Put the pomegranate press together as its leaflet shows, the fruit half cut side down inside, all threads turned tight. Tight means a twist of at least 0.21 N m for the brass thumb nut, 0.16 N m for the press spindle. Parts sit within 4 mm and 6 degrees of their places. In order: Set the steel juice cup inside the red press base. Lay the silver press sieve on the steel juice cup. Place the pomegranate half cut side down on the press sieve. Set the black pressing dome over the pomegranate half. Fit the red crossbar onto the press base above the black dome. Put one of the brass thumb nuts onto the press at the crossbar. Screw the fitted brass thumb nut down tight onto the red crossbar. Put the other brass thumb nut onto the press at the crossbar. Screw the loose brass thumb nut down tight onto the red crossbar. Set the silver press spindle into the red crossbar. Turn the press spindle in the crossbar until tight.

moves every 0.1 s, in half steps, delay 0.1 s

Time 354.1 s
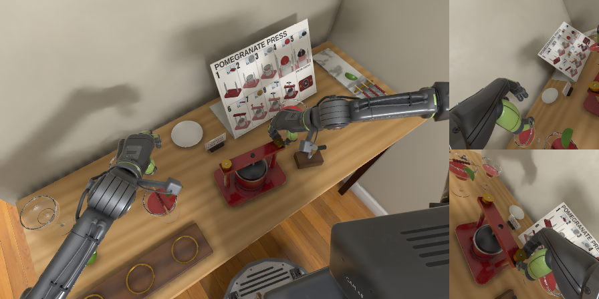C560 R533680364500600500419500558014t515530623i515565625m504554622r490543556l478542551e626611343 L447650332500595531500531405044t515482624i524423625m507424625r490459566l479460559e414625226

Rt508541479m502495498
R491496491500496502500t505538479i505473488m501501501
Rt503534482i505474489m500495497
hold
Rt507532483i501475491m500491496
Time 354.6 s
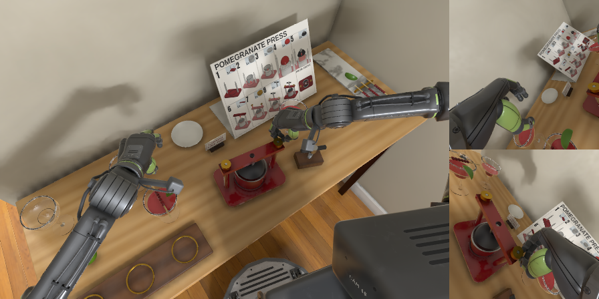C560 R534680366500600501418500558000t513543619i520562624m505549620r490543556l478542551e626611342 L447650332499595530500530405044t515482624i524423625m507424625r490459566l479460559e414625226

Rt506525487
Rt506520490i500484495m501490496
Rt504513493i504487495m501491496
Rt503509496i504489496m500493497
Rt501504499i501492497m498495499
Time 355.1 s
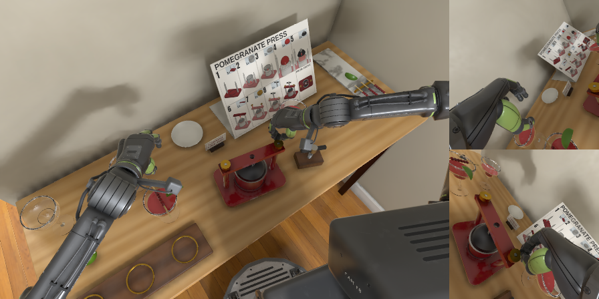C560 R533680366500600501418499557000t517550618i521554624m506550622r490543556l478542551e626611343 L447650332499595531500531405044t515482624i524423625m507424625r490459566l479460559e414625225

Rt500498502i500495499m500499501
Rt499494503i500497499m501500501
Rt499492504i501498500m501501501
Rt499491504i501499500m500502501
Rt499490504i500499500r500500501l501499501
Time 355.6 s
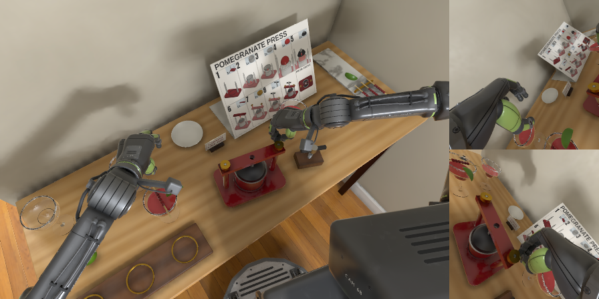C560 R533680365500600501418499557000t516549620i523555625m506551623r490543556l478542551e626611342 L447650332499595531500531405044t515482624i524423625m507424625r490459566l479460559e414625225

Rt499489504i500499500m500503501r500499503l501499502
R501500490t500489504i500500499m501504501r500499502l501499502
R503496495t500482504i501507500m501511502r500498503l501498502
R506488499t500474504i501515500m501518501r501497504l501498506
R508478503t500473503i500519500m500518500r500499506
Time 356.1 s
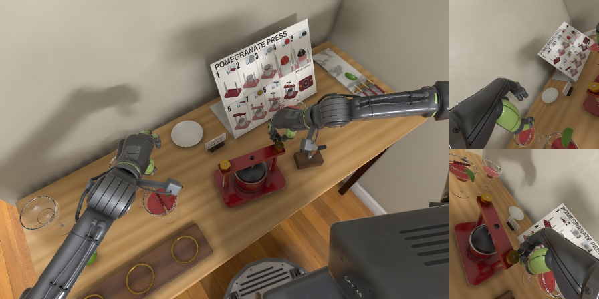C560 R533679365500600500418499557001t514542622i524560625m506558625r490541559l479540554e626611342 L447650332500595531500531405044t515482624i524423625m507424625r490459566l479460559e414625225

R509474505t501477501m500515500r500500505l500500504
R507474505t500490500l500500502
R507480503500502500500t500497500r500500502
R508482501500504500500l500500501
R512488500500508500500
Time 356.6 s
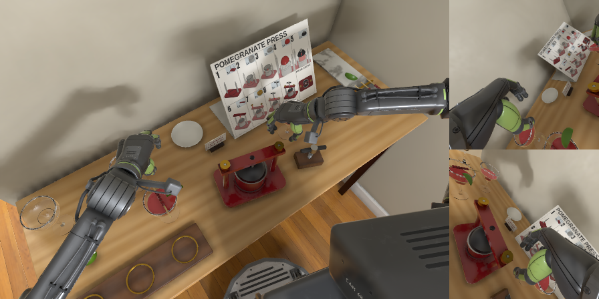C560 R535673366500600500418500557045t515516624i524576625m507576625r490540566l479539559e628609341 L447650332500595531500531405044t515482624i524423625m507424625r490459566l479460559e414625226

R522496501500514500500
R535508503500522500500
R543520506500528500500
R549530505500532500500e523512491
R551534505500534500500e523512491
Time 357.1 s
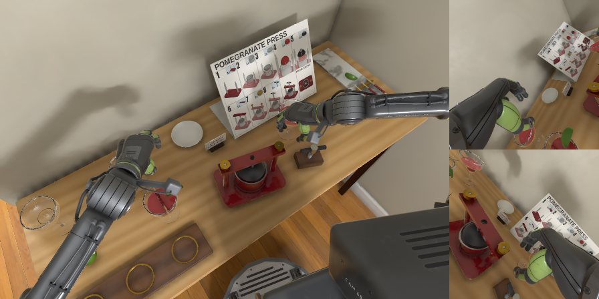C560 R542675367500600500431500572044t515517624i524576625m507576625r490540566l479539560e633610339 L447650332500595531500531405044t515482624i524423625m507424625r490459566l479460559e414625226

R551534507500534500500e521516491
R549534507498534500500
R549534505498534500500
R549532505500534500500
R549532505500534498500
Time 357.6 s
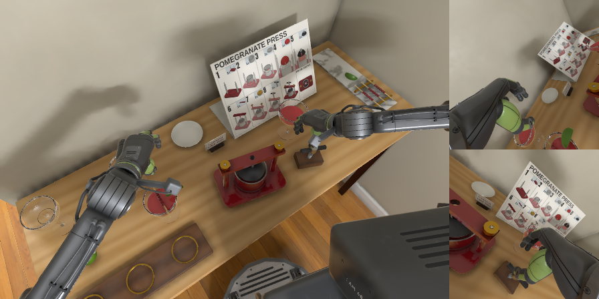C560 R556685369499600500457500590044t515517624i524576625m507576625r490540566l479539560e639615336 L447650332500595531500531405044t515482624i524423625m507424625r490459566l479460559e414625226

R543528506500530498500
R535524503500524500500
R525516503500516500500
R514508500500510500500
R506502501
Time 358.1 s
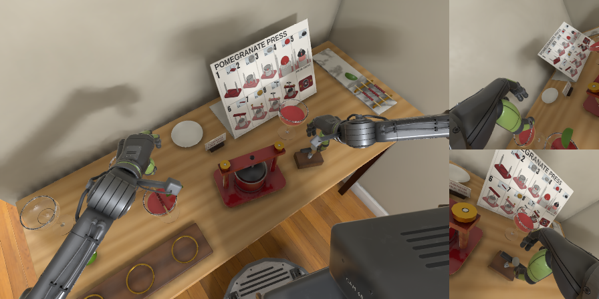C560 R565692370500600500479500598044t515517624i524576625m507576625r490540566l479539560e643620335 L447650332500595531500531405044t515482624i524423625m507424625r490459566l479460559e414625226

hold
R502498498
hold
R502500498
R501510496500502500500e493498505
R503522493500506500500
R503530495500506500500
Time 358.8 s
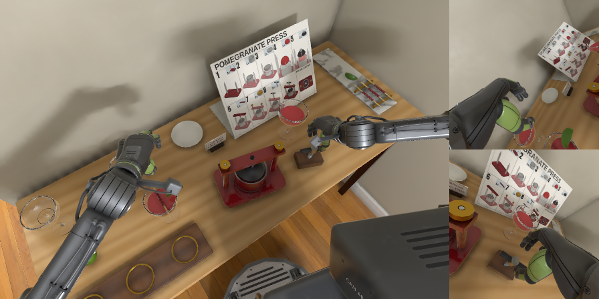C560 R566693370500600500481500598044t515517624i524576625m507576625r490540566l479539560e642620335 L447650332500595531500531405044t515482624i524423625m507424625r490459566l479460559e414625226

R503534495
R501530496500502500500
R502522498
R502514498
R502506498
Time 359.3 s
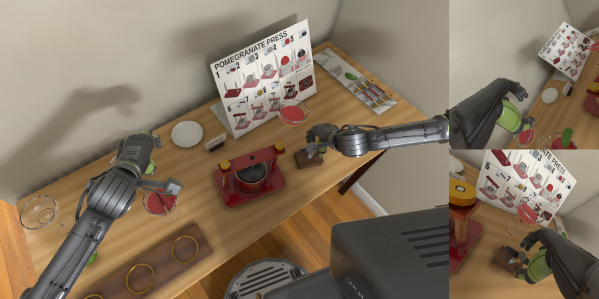C560 R566701370500600500484500599044t515517624i524576625m507576625r490540566l479539560e640624337 L447650332500595531500531405044t515482624i524423625m507424625r490459566l479460559e414625226

hold
hold
Rt500504500i500497500m500497500
Rt500505500i500496500m500495500
Rt500505500i500496500
Rt500504500i500496500m500495500
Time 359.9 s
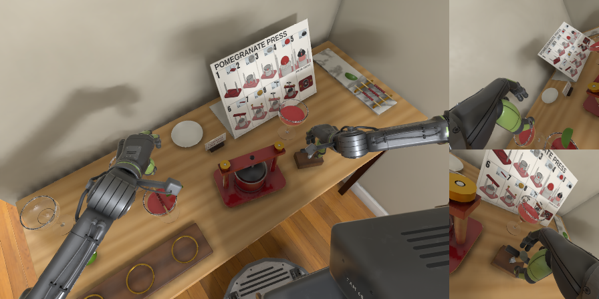C560 R566702370500600500484500599039t515520624i524574625m507574625r490540566l479539560e640624337 L447650332500595531500531405044t515482624i524423625m507424625r490459566l479460559e414625226

Rt500504500i500496500m500495500
Ri500496500m500495500
Rt500504500i500496500m500495500
Rt500504500i500496500m500495500
Rt500504500i500496500m500495500
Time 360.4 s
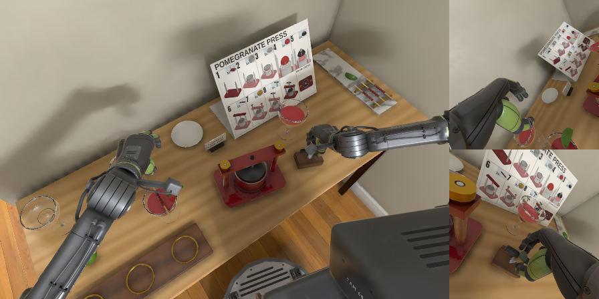C560 R566702370500600500484500599027t515525624i524568625m507566625r490540566l479539560e640624337 L447650332500595531500531405044t515482624i524423625m507424625r490459566l479460559e414625226

Rt500504500i500496500m500495500
Rt500501500i500496500m499500500
Rt500499500i500496501
Ri500496501
Rt500501500i500499500m500499500
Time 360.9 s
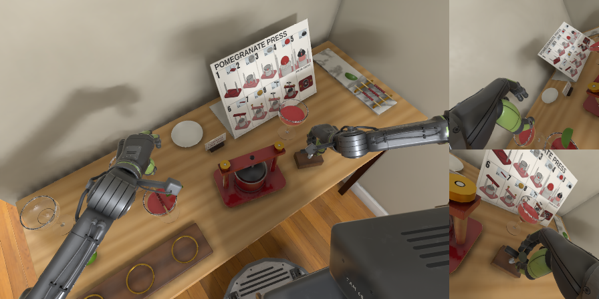C560 R566702370500600500484500599020t515527625i524562625m506563626r490540566l479539560e640624337 L447650332500595531500531405044t515482624i524423625m507424625r490459566l479460559e414625226

Rt500507499i499498499m500497499r500501499l500500499
Rt500510498i499497498m500496498r500500497l501500497
Rt501510497i499496498m500495498
Rt501510497r500500497l501501497
Rm500495498r500500497l501500497
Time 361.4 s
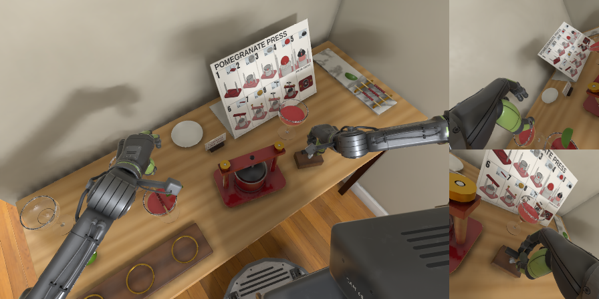C560 R566702370500600500484500599017t515529624i523561625m506563625r490540564l479539557e640624337 L447650332500595531500531405044t515482624i524423625m507424625r490459566l479460559e414625226

Ri499495499r500500497l501500498
Rm500494498r500500497l500500498
R500496498r500500497l500500498
R500492498t500510498l500500498 L502496498
R502482500r500501498l500501498
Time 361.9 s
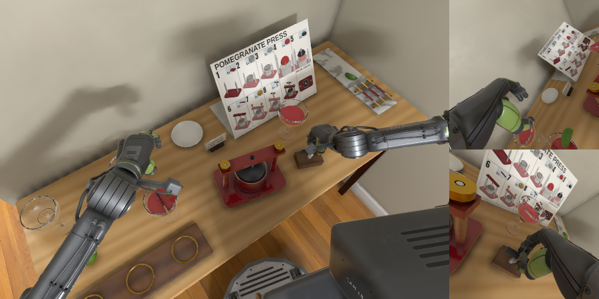C560 R566702370500600500484500599016t515530624i523561625m506562625r490540559l479539554e640624337 L447650332500595531500531405044t515482624i524423625m507424625r490459566l479460559e414625226

R502470500t500511497 L500496500
R500450498500498500500e507474491
R497430496500496500500t501512497i499495498m500493497r499501499l500501499e510464486
R489414493500494500500i499494498e503464490
R478404489500494500500r500501499l500501499e495456493
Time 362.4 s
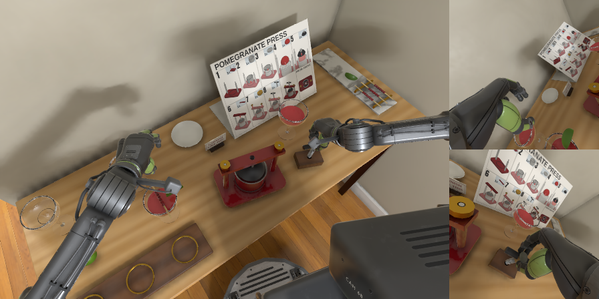C560 R566692370500600500482500598016t515530624i523561625m506563625r490541557l479541552e642619335 L447650332500595530500530405044t515482624i524423625m507424625r490459566l479460559e414625226

R464402485500494500500t501513496r500502499
R453406480500494498500
R444406478
R442408476500496500500
R440412474500494500500e448442505
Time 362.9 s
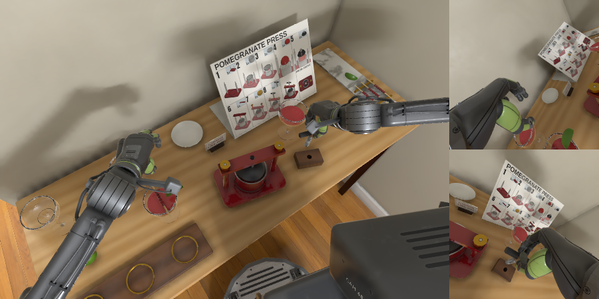C560 R555667366501600500477500597016t515530624i523560625m506562625r490543556l478542551e636607336 L447650332500595531500531405044t515482624i524423625m507424625r490460566l479460559e414625226

R440416474500494500500e444442502
R434430473500494500500e438452505
R427452470500494502500e432462508
R421480467500492502500e423472513
R414504466500490500500e415484516
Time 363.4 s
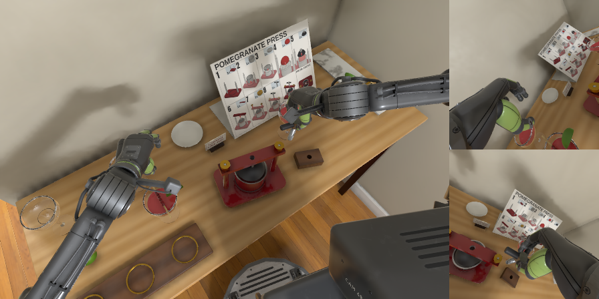C560 R537648359500600500472500596016t515530624i523560625m506562625r490543556l478542551e620593337 L447650332500595531500531405044t515482624i524423625m507424625r490460566l479460559e414625226

R414524466498490500500e413494516
R423532467498490502500
R439530472500492502500 L504496497
R459524480500494502500
R480516489
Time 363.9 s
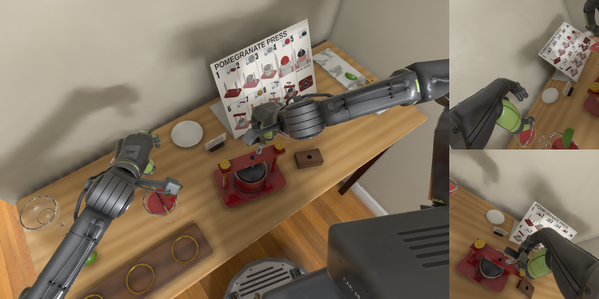C560 R515653351501600500464501593016t515530624i523560625m506562625r490543556l478542551e598592341 L446650332500595531500531405044t515482624i524423625m507424625r490460566l479460559e414625226

R495510495
R502504500
hold
hold
hold
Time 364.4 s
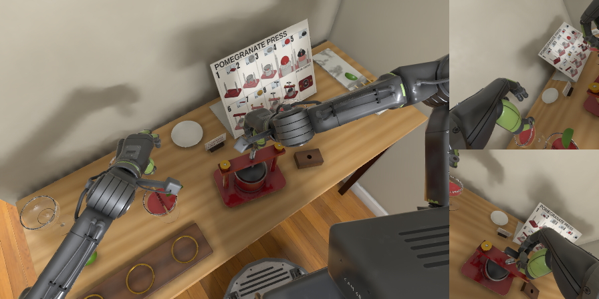C560 R512656350500600500463500593016t515530624i523560625m506562625r490543556l478542551e595593341 L447650332500595531500531405044t515482624i524423625m507424625r490459566l479460559e414625226

hold
R504500499500502500500
R505504503500504498500
R503506506500506498500
R503506506500508498500
R503506504500508498500
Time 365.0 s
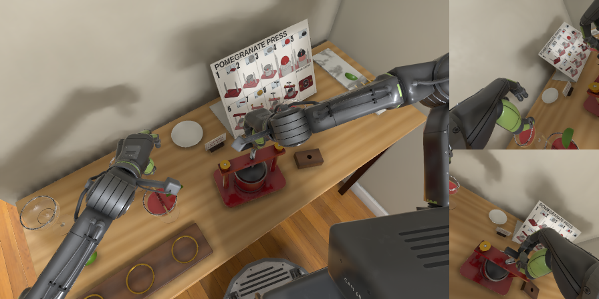C560 R512658351501600499466501594016t515530624i523560625m506562625r490543556l478542551e594593342 L446650332500595531500531405044t515482624i524423625m507424625r490459566l479460559e414625226

R505506503500506498500
R505506503500506498500
R505506503
R502508502498504500500
R502508500
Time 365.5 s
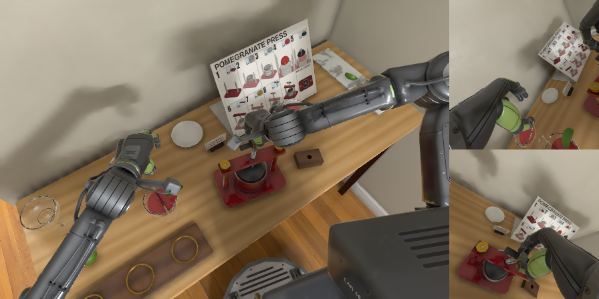C560 R512660352503600499471502596016t515530624i523560625m506562625r490543556l478542551e592594342 L446650332500595531500531405044t515482624i524423625m507424625r490460566l479460559e414625226

R504508499
R504508499
R504494501t499513496i500496498
hold
hold
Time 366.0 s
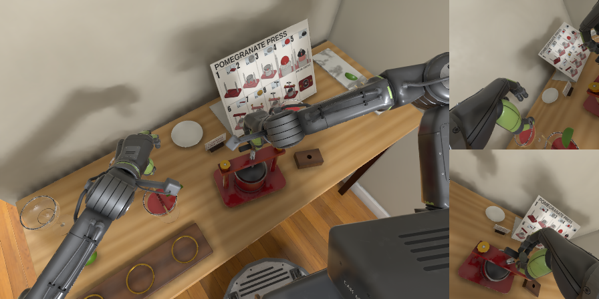C560 R512661352503600498472503596016t516529624i524560625m506561625r490543556l478542551e591595342 L446650332500595531500531405044t515482624i524423625m507424625r490459566l479460559e414625226

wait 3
R506494501
R506492501
R506488501
R506482501
R504480501
R504478501
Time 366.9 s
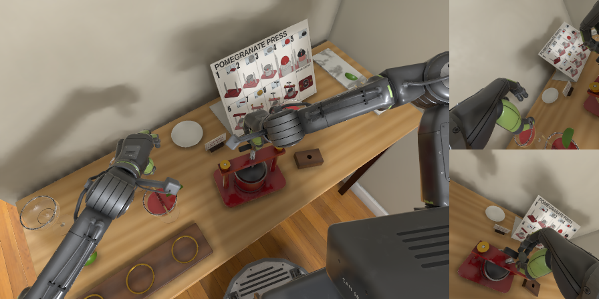C560 R512660352503600498472503596016t516529624i524561625m506561625r490543556l478542551e591595342 L446650332500595531500531405044t515482624i524423625m507424625r490460566l479460559e414625226

R504482499
R502488498
R502492498
hold
hold
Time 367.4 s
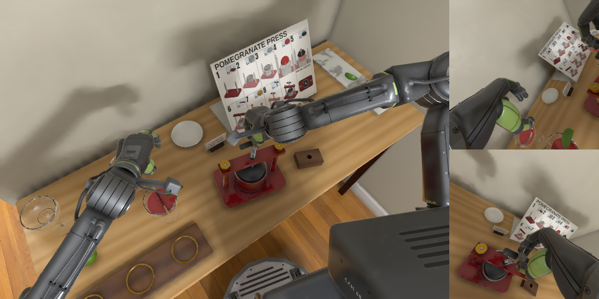C560 R512657352503600498472503596016t515530624i524561625m506562625r490543556l478542551e592593342 L447650332500595531500531405044t515482624i524423625m507424625r490459566l479460559e414625226

hold
hold
R502500498502504500500
R502504498502506502500
R502506498502506502500
R504506497502506500500t502513496i499495499m500493497
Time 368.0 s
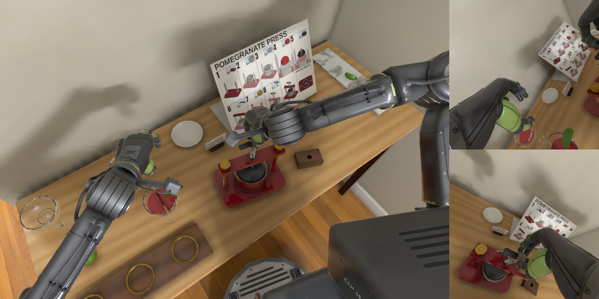C560 R512658352502600499474501597016t515530624i524561625m506562625r490543556l478542551e591593342 L446650332500595531500531405044t515482624i524423625m507424625r490460566l479460559e414625226

R504506497
R504506497
R504508497
R504506497
R504496499
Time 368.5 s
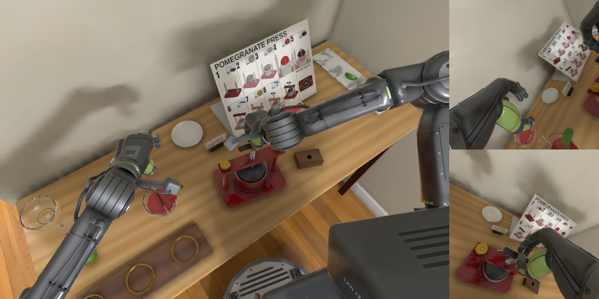C560 R512660352502600500477501597016t516530624i525561625m506561625r490543556l478542551e590594342 L446650332500595531500531405044t515482624i524423625m507424625r490460566l479460559e414625226

hold
hold
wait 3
R504498499500502500500
R504498499500512500500
R504498499500524500500
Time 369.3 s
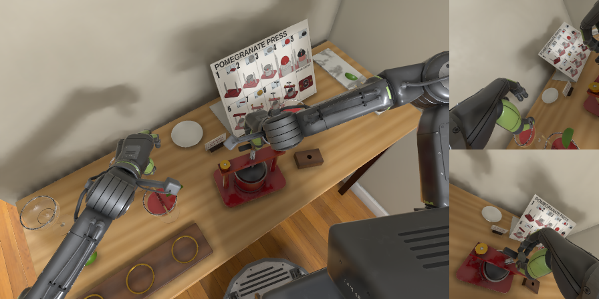C560 R512660352502600500477501597016t516530624i525561625m506561625r490543556l478542551e590594342 L446650332500595531500531405044t515482624i524423625m507424625r490459566l479460559e414625226

R504498499500532500500
R504500499500536500500
R504500499498538500500
R504500499498538500500
R504500499500538500500
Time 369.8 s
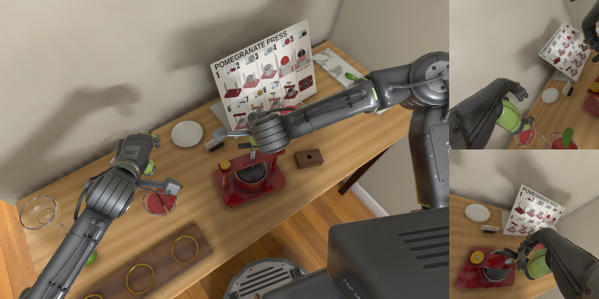C560 R512660352502600499506501600016t516530624i525561625m506561625r490543556l478542551e583593341 L446650332500595531500531405044t515482624i524423625m507424625r490459566l479460559e414625226

R504498499500538498500e464496489
R504498499500536498500
R504498499500536500500
R504496499500534500500
R504496499500528500500
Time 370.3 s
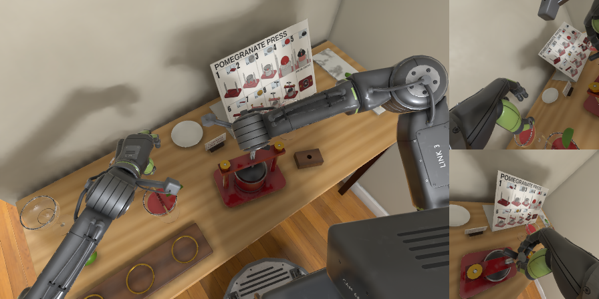C560 R512660352502600499540501592016t515530624i525561625m506561625r490543556l478542551e574593338 L446650332500595531500531405044t515482624i524423625m507424625r490460566l479460559e414625226

R504496499500516500500
R504496499500506500500
hold
hold
hold
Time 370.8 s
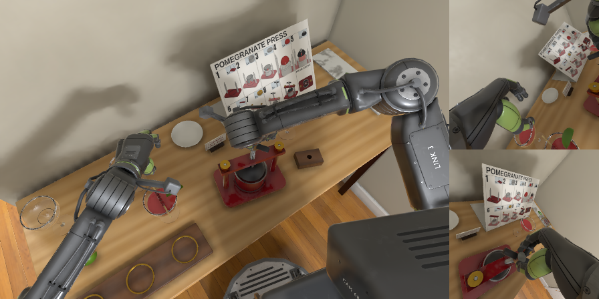C560 R512660352502600498552500585016t515530624i525560625m506561625r490543556l478542551e571594338 L446650332500595531500531405044t515482624i524423625m507424625r490460566l479460559e414625226

R504492499
R504488499
R504484499
R504480499
R504480499
R502488498t500506499i499497499m500497499
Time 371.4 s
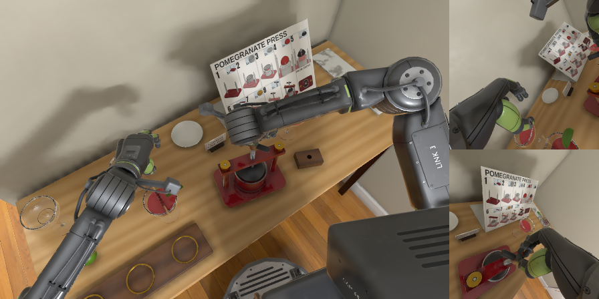C560 R512657352502600499552500585002t516540621i524557624m506556623r490543556l478542551e572593337 L447650332500595531500531405044t515482624i524423625m507424625r490459566l479460559e414625226

R502494498t500503500m500499500
R502496498t498492504i500500502m500501503r500497510l501497509
Rt499494504m500500503
Rt499497503i501499501m500499502
Rt500503501i500495500m500496501
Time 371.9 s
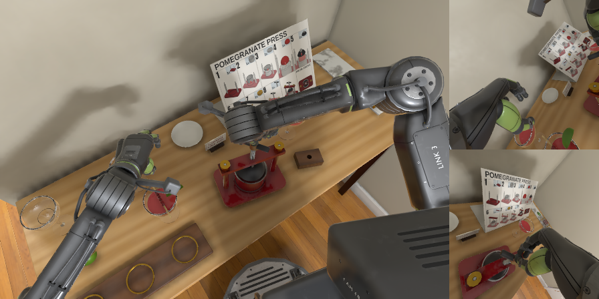C560 R512656352502600498552500585004t515537624i523556626m506556625r490540565l479539559e572592337 L446650332500595531500531405044t515482624i524423625m507424625r490459566l479460559e414625226

Rt500505500i500495500m500495500
R502498500500498500500t500504500i500497500m500498500
R502498500500494500500t500507498i499497499m500497498r500500499l500501499
R502498498500490502500t501512496i499494498m500494497r500500497l500500498
R502498498500486502500t501514495i498493498m500493497l501500497
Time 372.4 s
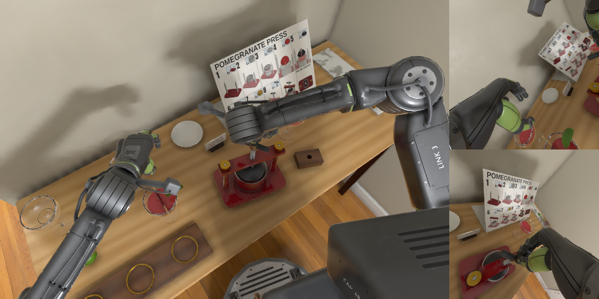C560 R512656352502600498550501587000t515542624i524551625m506551625r490540565l479539559e572592337 L446650332500595531500531405044t515482624i524423625m507424625r490460566l479460559e414625226

R504498499500486500500t500504499i499498499m500498500r500500497l501501497
R504498499500488500500i499498499r500500497l501501497
R502498498498488502500t500503499
R500500498498486502500t500504499r500501498l500501499
R502500500500488500500
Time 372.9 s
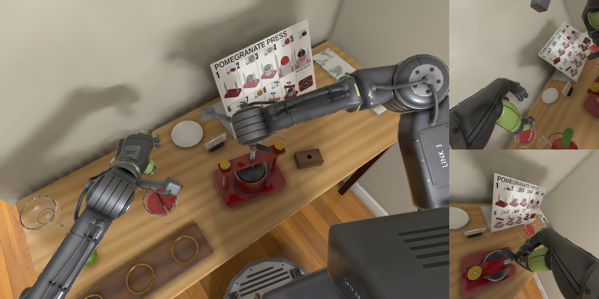C560 R512656352501600498538502592000t515542624i524551625m506551625r490540561l479540555e575592338 L446650332500595531500531405044t515482624i524423625m507424625r490459566l479460559e414625226

R502498500500488500500r500501500
R502498500500488502500
R502498498500486502500l500499500
R502498498500486500500
R502498500500488500500
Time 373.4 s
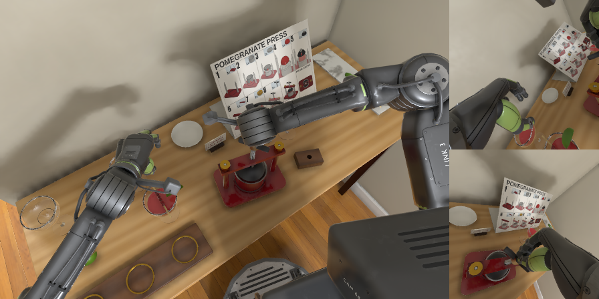C560 R511656352501600498526502596000t515542624i524551625m506551625r490541561l479540555e578593339 L446650332500595531500531405044t515482624i524423625m507424625r490460566l479460559e414625226

R502500500498488502500
R502498498498488502500l500500501
R502498498500486500500
R502498500500486500500
R502498500500488502500
